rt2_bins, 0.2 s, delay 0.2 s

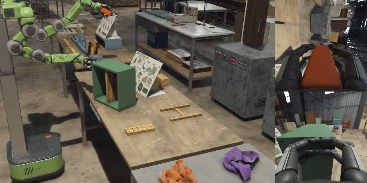R 509 -397 278, 38 -93 1, -93 -38 1, 0, tips 18 -8 130, 18 5 130, -18 12 131, -18 -12 131. L 808 199 557, 89 0 -46, 46 3 89, 34, tips 19 26 146, 18 -24 146, -18 -25 146, -18 26 146. Base. Camera -62 -2569 988, 36 85 -39, 92 -39 0

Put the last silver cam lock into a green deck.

0 128 128 128 128 128 128 255 128 125 128 128 130 128 128 129 127 128 127 128 128 128 128 128 128 128 216 128 128 128 128 128 128 128 128 128 128 128 128 128 128 128
